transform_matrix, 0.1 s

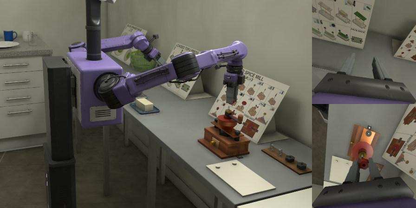R 597 -232 226, 0 0 -100, 83 56 0, 29. L 534 412 238, 73 10 -67, 14 -99 0, 52. Base. Camera -345 -1723 784, 35 88 -32, 93 -36 3
right matrix: -0.556 0.831 0.001 0.597 0.831 0.556 -0.001 -0.232 -0.002 0.000 -1.000 0.226; gripper: 0.029
left matrix: 0.665 0.139 0.734 0.534 0.095 -0.990 0.101 0.412 0.741 0.003 -0.672 0.238; gripper: 0.052
base: 0.000 0.000 0.000

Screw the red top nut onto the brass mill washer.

right matrix: -0.556 0.831 0.001 0.593 0.831 0.556 -0.001 -0.230 -0.002 0.000 -1.000 0.221; gripper: 0.021
left matrix: 0.665 0.139 0.734 0.534 0.096 -0.990 0.101 0.412 0.741 0.003 -0.672 0.238
